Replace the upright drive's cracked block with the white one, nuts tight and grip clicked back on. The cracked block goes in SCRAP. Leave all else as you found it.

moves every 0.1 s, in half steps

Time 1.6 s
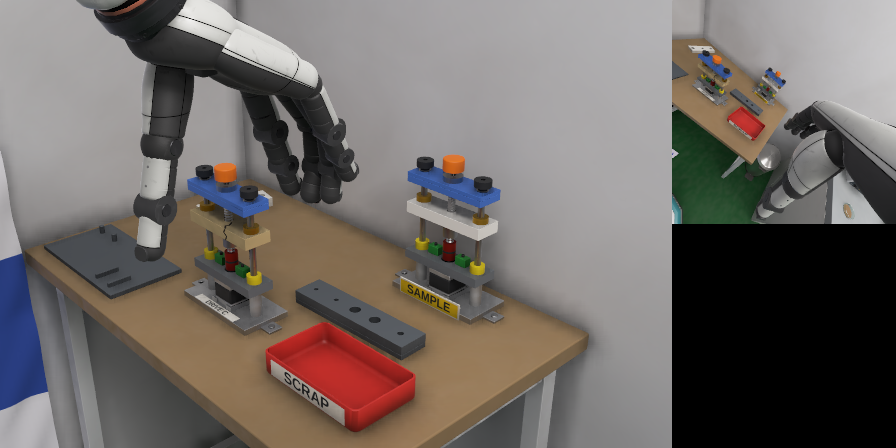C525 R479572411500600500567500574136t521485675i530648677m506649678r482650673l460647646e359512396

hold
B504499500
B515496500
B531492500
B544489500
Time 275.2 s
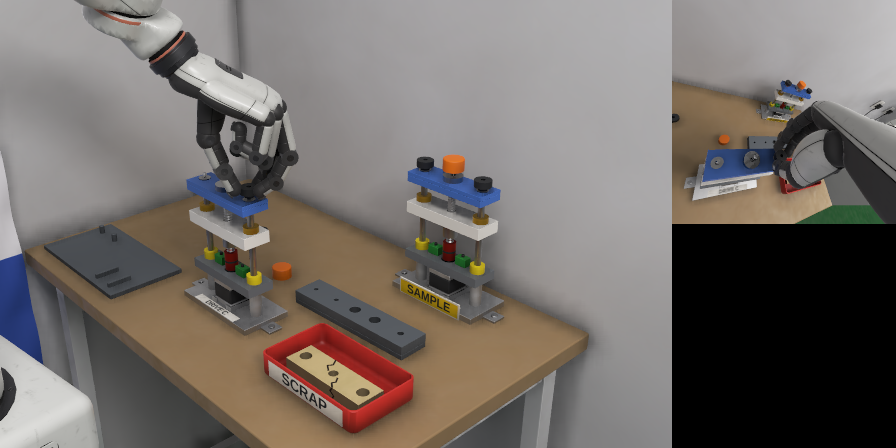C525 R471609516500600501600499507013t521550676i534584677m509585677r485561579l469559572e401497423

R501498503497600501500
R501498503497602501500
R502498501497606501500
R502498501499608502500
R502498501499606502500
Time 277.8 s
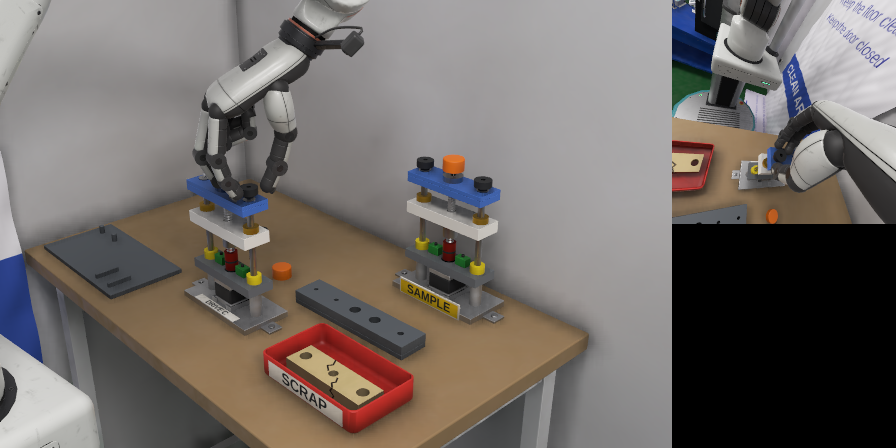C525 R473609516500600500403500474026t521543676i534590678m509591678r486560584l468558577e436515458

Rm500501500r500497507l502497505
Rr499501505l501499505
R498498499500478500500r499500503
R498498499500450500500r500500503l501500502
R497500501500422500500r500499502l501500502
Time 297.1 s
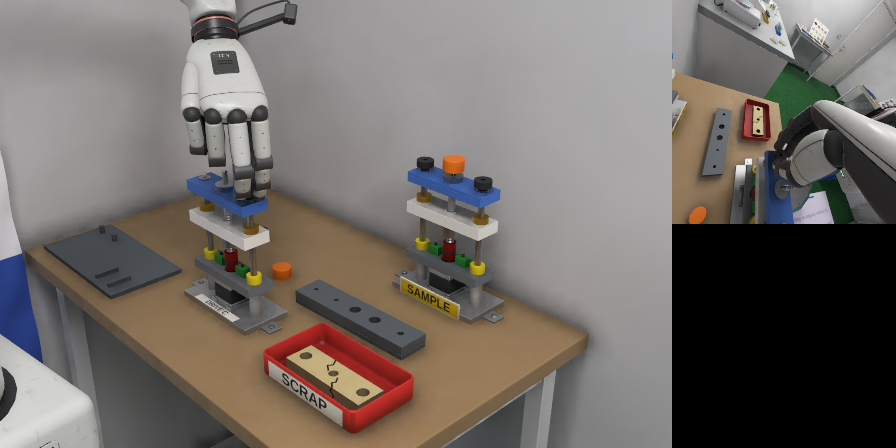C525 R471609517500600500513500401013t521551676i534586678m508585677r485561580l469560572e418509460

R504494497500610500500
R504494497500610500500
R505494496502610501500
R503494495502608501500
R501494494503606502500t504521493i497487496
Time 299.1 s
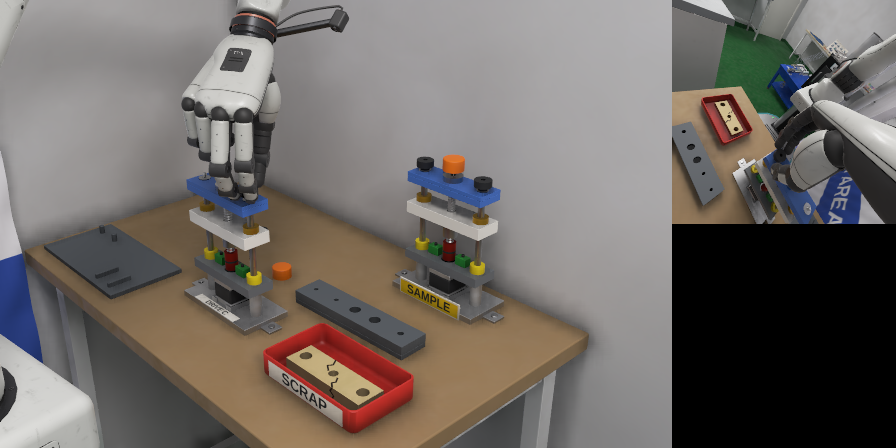C525 R472609517499600501468501405027t521542676i534591678m509591678r486558588l469557581e427515465

R497496498497392496500r500500503l500500502
R497496498499390497500r500500503l501499502
R497498498498390499500r500500503
R496498495499390497500r500500503
R496496495501390498500
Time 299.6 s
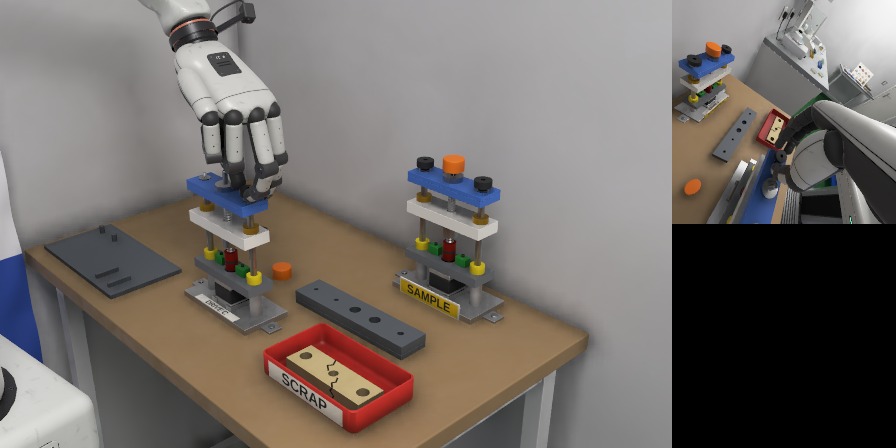C525 R471609517499600500571500430027t521542676i534591678m509591677r486557593l470556584e412504452

R496496495501392498500
R497496496501394498500
R497498496503398499500
R497498494503400499500
R498498495503412499500
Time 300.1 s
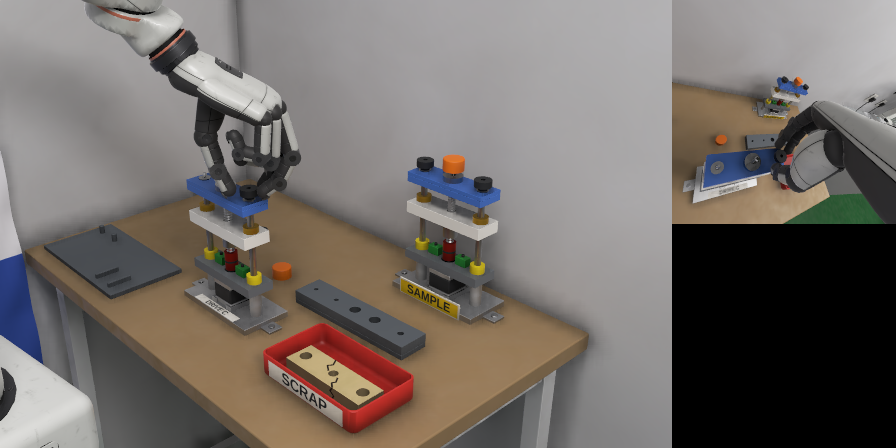C525 R471609516500600499598501518027t521542676i534591678m509591677r486557594l470556584e402497425

R498496495503424499500
R499496497503436499500
R501496498504446500500
R501498498503456502500
R502498497502464501500
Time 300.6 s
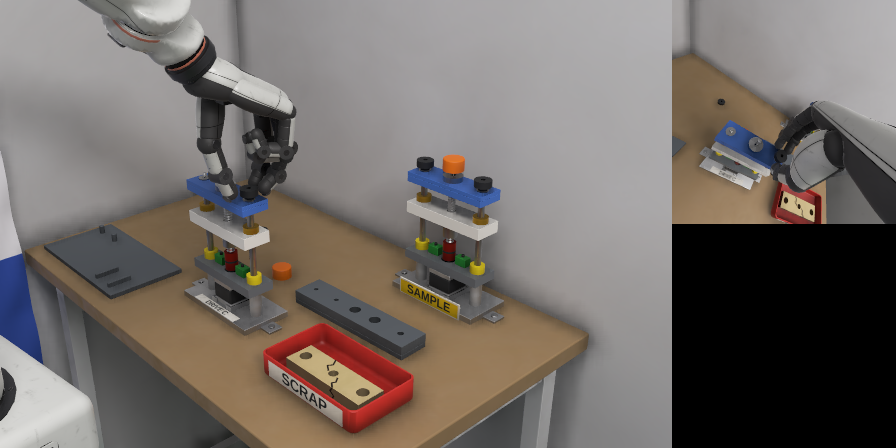C525 R471609516500600499576501565027t521542676i534591678m509591677r486557594l470556584e398497416

R502498497503468499500
R504498497503470499500
R503498499502472501500
R501498498502472501500
R501498498502470501500
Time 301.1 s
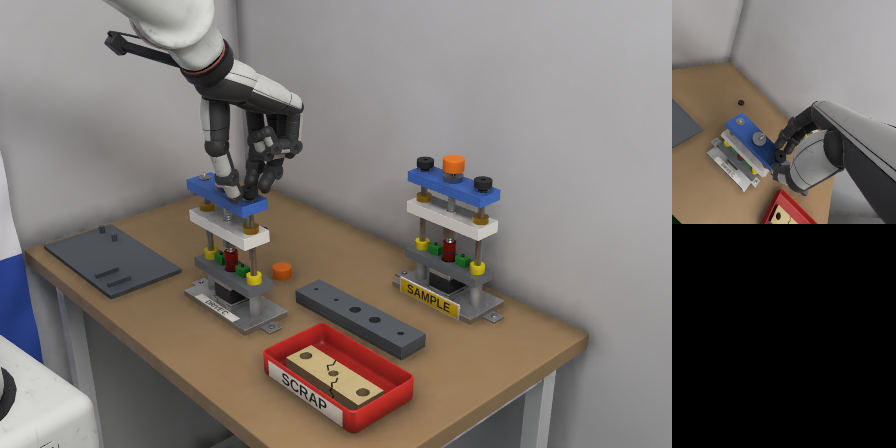C525 R471609516500600500555500584027t521542676i534591678m509591677r486557594l470556584e397497416

R502500497502468501500
R502500497500468500500
R501498498500462500500
R502496501502456501500
R503496499501448503500
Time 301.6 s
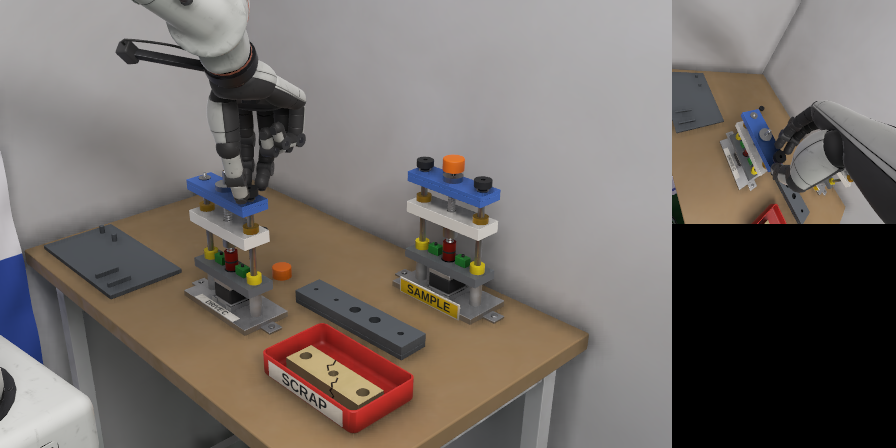C525 R472609516501600500521500598027t521542676i534591678m509591677r486557594l470556584e401497420

R504492497501440503500
R504494497500430500500
R503496499499418502500
R501498498498408503500
R504500497498400503500
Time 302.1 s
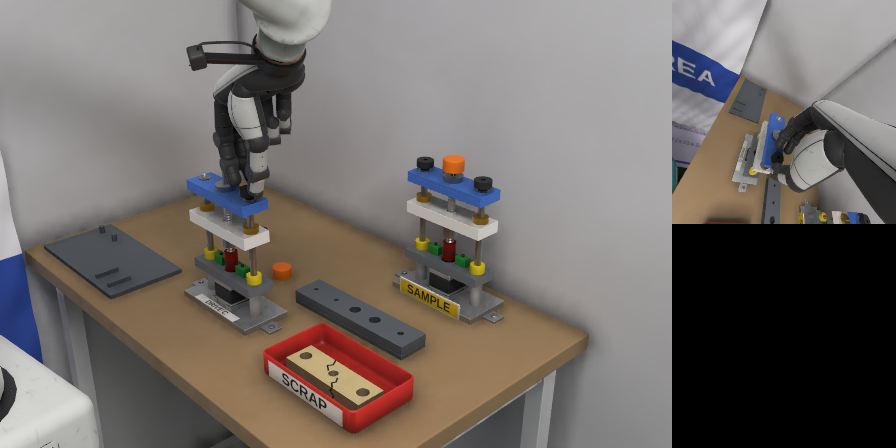C525 R472607516501600501449500586027t521542676i534591678m509591677r486557594l470556584e416499432

R503502499498394503500
R502504501498392503500
R501508498496414503500t500504500i500495500m500496500
R501512498496446503500
R499510497495474502500i500495500m500496500
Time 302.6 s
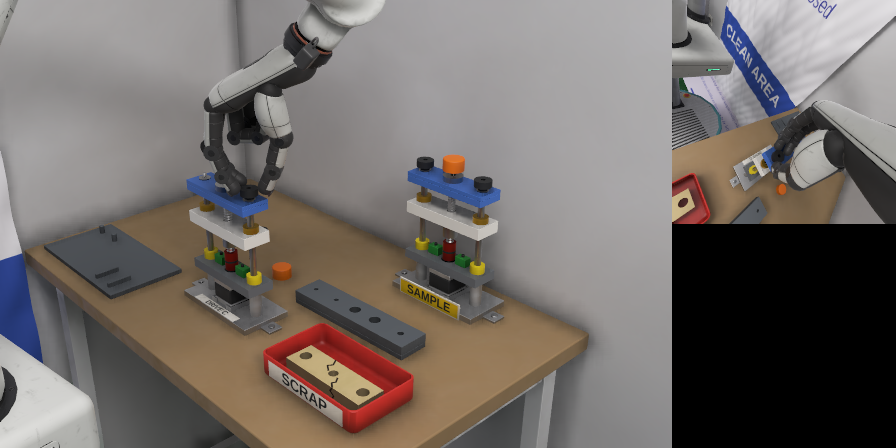C525 R472609516500600502404499528021t521545676i534587678m509588677r486557594l470556584e433508447

R500506496t500503500i499500500m500496500
Rt500503501
R500500496500500500500t501504499i499496499m499499499r500500499
R499500497t501512496i499491497m499495497r500500496l500500497
Rt502518493i499488496m499492496l501500496
R499500497500520500500i499490497r500500496l501501496
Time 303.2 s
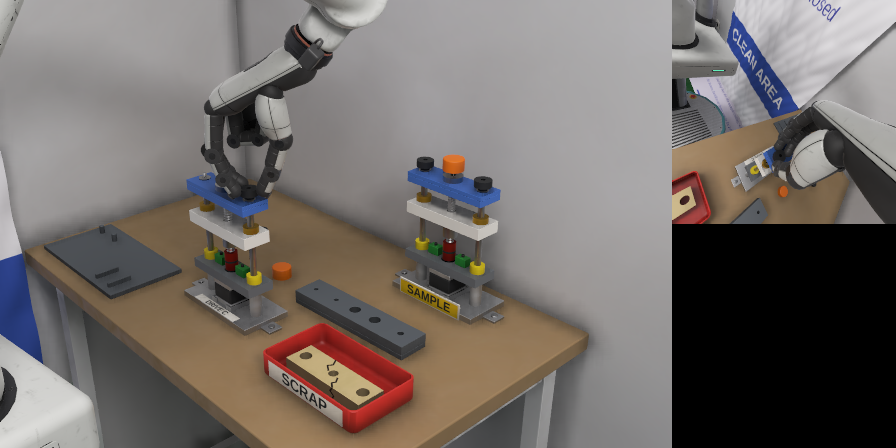C525 R472609516500600500404500526016t521548676i534586678m508585677r486557591l470556582e434509449

R500498496500550500500t501515495m500494498r500500496l501501496
R498496495500580500500t502515496r500500496
R496496495501600498500t503517495i497489497m500494498r500501496l501501497
R496496495501606498500t504520494i497488496m500492497r500501496l500501497
R496496495502602497500t505521493r500501496l500501497
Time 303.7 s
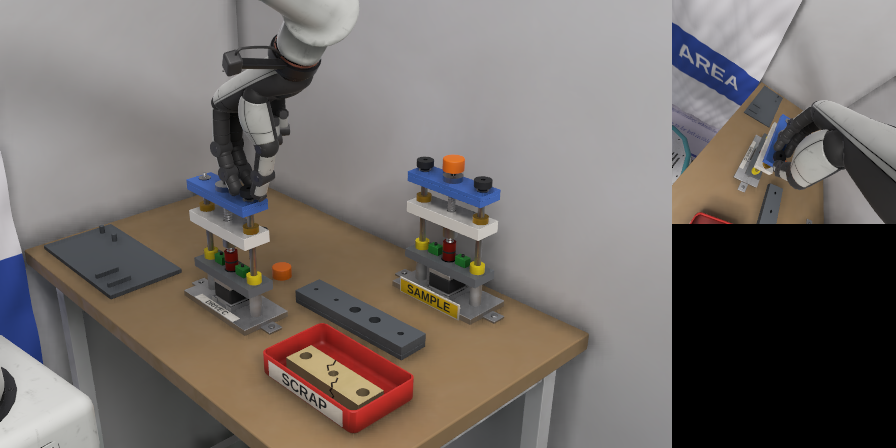C525 R472609516499600499445500584014t519549676i534585678m508584677r486558585l470558577e421501436

R497498496502594497500r499501496l500501497
R497496498502584497500r499501497l500501497
R497496498502574497500
R497496498502564497500r500502498l500501498
R497496498502554497500
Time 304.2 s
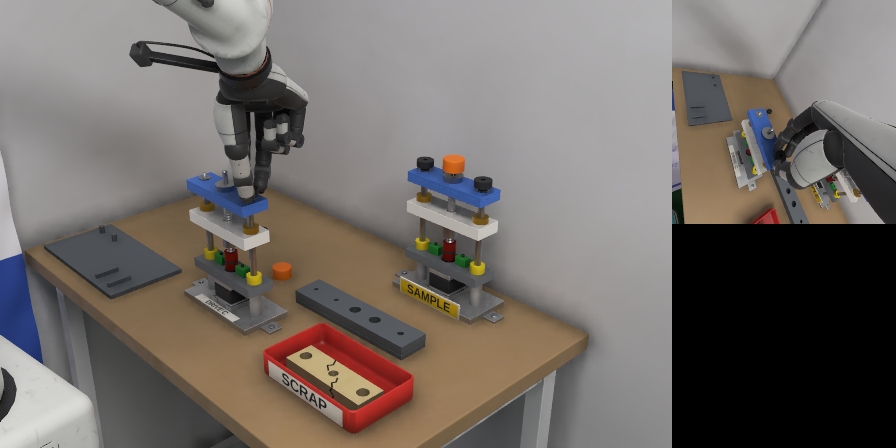C525 R472609515499600499513501599014t520549675i534585678m509584677r486559581l469559573e403497422

R497498498500546496500
R497498498499542497500
R498496499501536498500
R497496501501532498500
R497496501499530497500
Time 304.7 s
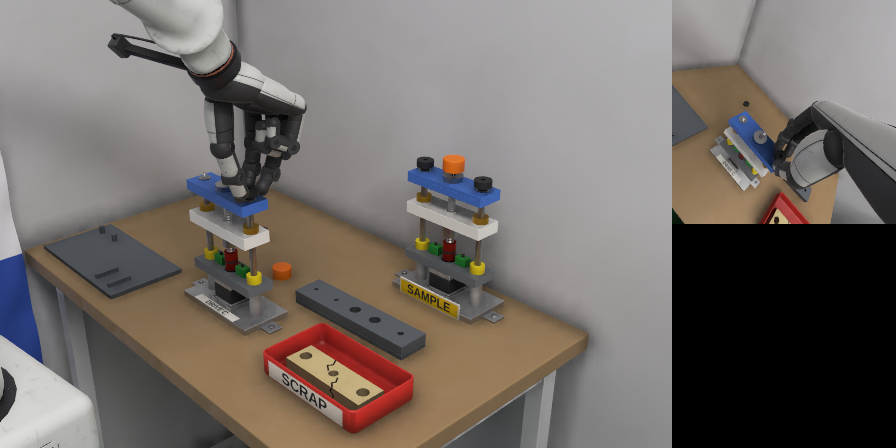C525 R472609515499600500551500586014t520550675i534585678m509584677r486560580l469560572e398497417

R497498501498528499500
R497498501500528500500
R497498501500530500500
R497498501500532500500
R497498501498534499500
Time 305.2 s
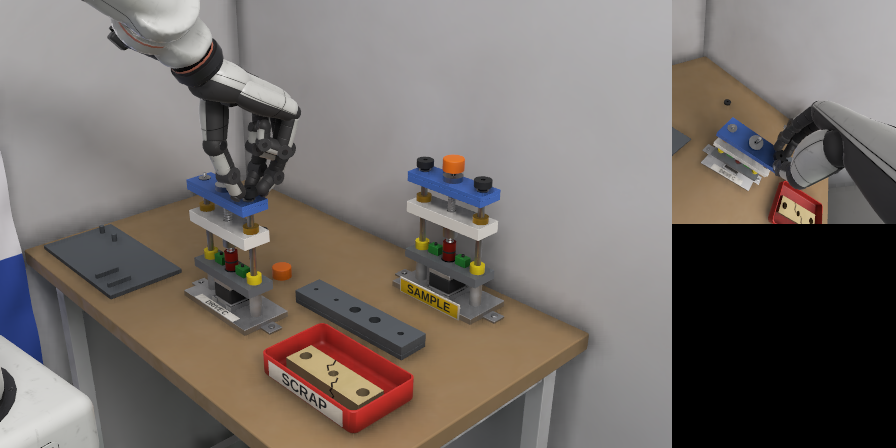C525 R471609516499600500573501569014t520550675i534585678m509585677r486560580l469560572e397497416

R497498501499540497500
R497498501499546497500
R497498501498558499500
R498498503498572499500
R498496503498584499500
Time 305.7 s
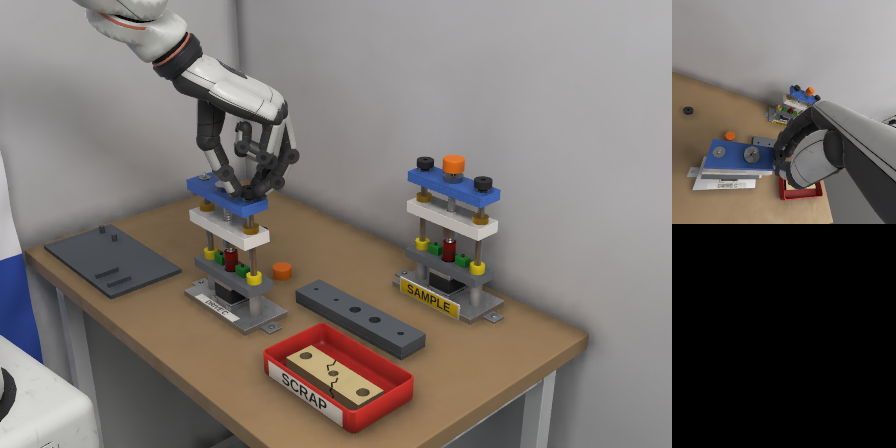C525 R471609516500600500597500523013t520550675i534585678m509585677r486560580l469560572e401497421

R498496503498592499500
R500498504498598499500
R501496503498602499500
R501496503497608501500
R503498504497610501500
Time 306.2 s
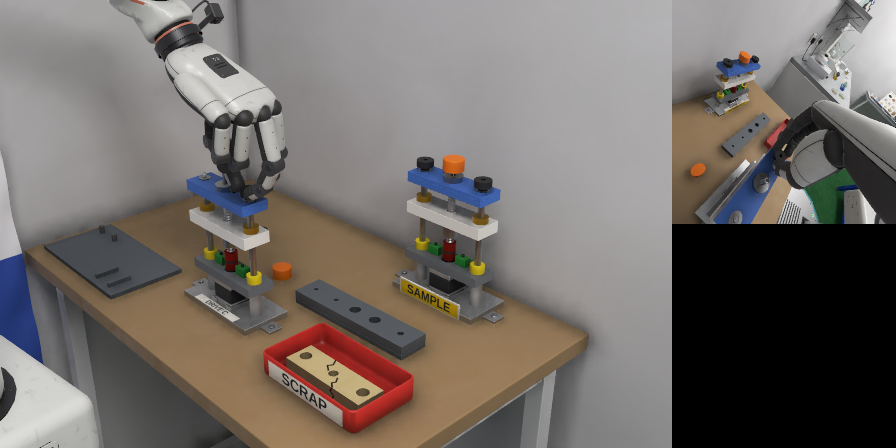C525 R471609517501600501576500435013t520550675i534585678m509585677r486560580l469560572e410501446

R503498502499610502500t505519494i497487496m500490496r499501499
R503496499499608502500
R503496499499608502500
R503498499499608502500
R504498497501610503500
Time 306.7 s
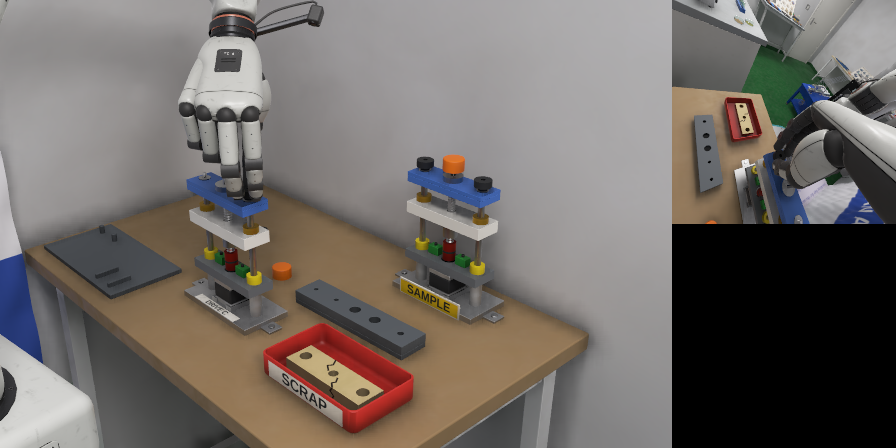C525 R472609517501600500494500400013t522551675i534585678m509585677r485561579l469560572e424513465

R504498497502610501500
R502498497502610501500
R502496497501606503500
R502496497503600504500t503514495i498489496m500492496
R500496496503568502500t501505499i499496499m500498499
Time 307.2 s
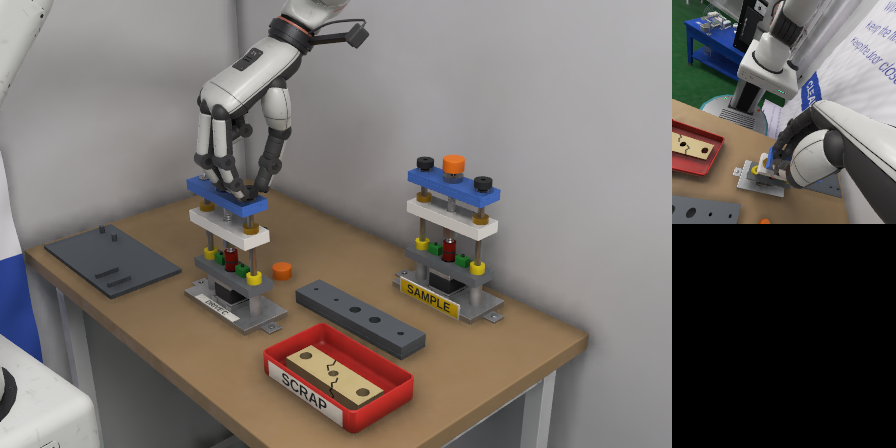C525 R473609517500600498409500459014t522550675i534586678m509585677r485561579l469560572e436516461

R500496496503534502500t500499500i500501500m500501500
R499496497502512501500t500499500i500502500m500502500
Rt500499500i500502500m500502500
Rt500498500i500502500m500502500
R499498497502500501500t500497500i500504500m500503500
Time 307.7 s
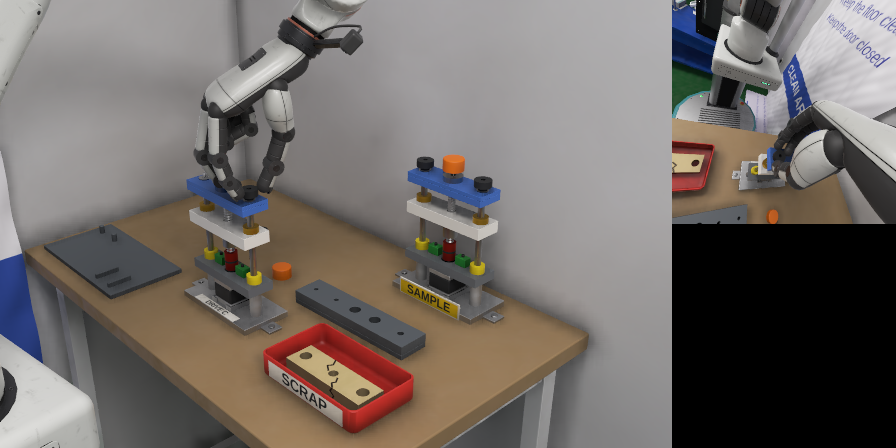C525 R473609516500600499404500474019t521547676i534588678m509588678r485561579l469560572e436515459

R499498497502498501500m500503500
R500498500502476501500t500498500r500498503l501498503
R500498500501448498500t500498500r501499505l500498505
R497500501501420498500t500497501r501496507l500497509
R495500502498402499500i499499500r501498508
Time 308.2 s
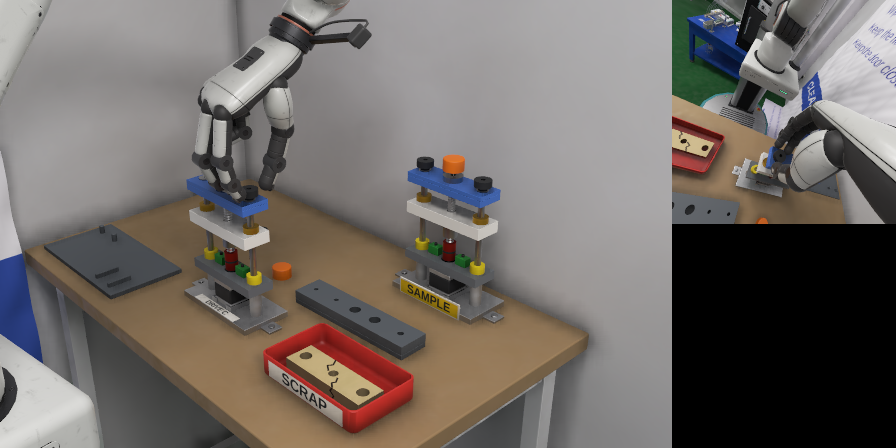C525 R473609517500600501413500450026t521544676i534592678m509591678r486559583l469558575e434516462

R495500502498392499500r499500506l501500504
R497498501498392499500r499500506l501500502
R497498498497392498500r499500503l501500502
R496498500497392498500r500500503
R496496500498390499500r500500502l501500502
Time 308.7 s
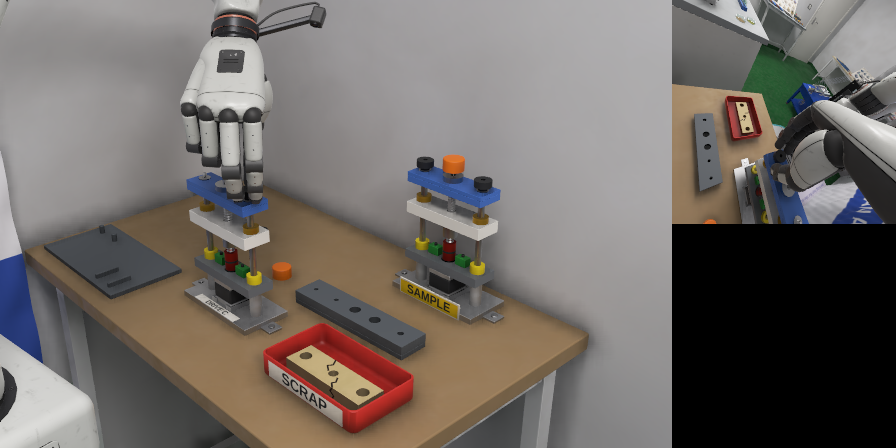C525 R472609517499600501495501400027t521542677i533591678m509591678r486557592l469556582e421511463

R497496498499390497500l501499502
R497496496501392498500
R496496495501392498500
R496496495501392498500
R496498495501394498500
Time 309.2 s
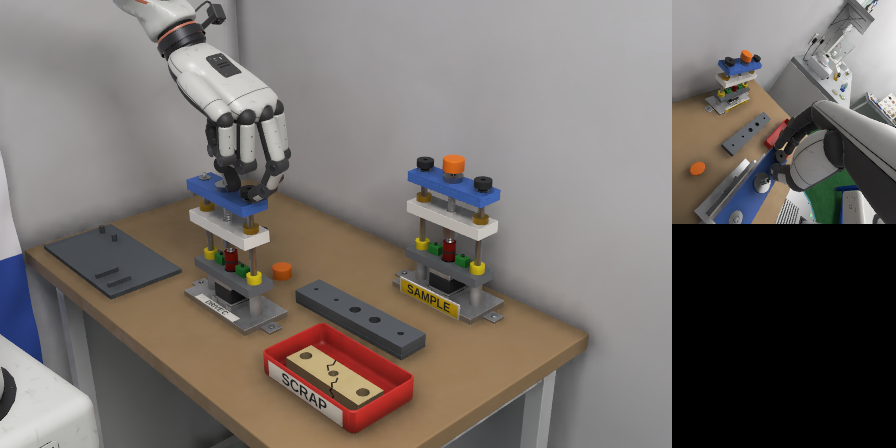C525 R471609517499600500588500453027t521542677i533591678m509591678r486557594l470555585e408500441

R497498496501398498500
R498498495503400499500
R498496495503410499500
R498496495503424499500
R499496497503434499500
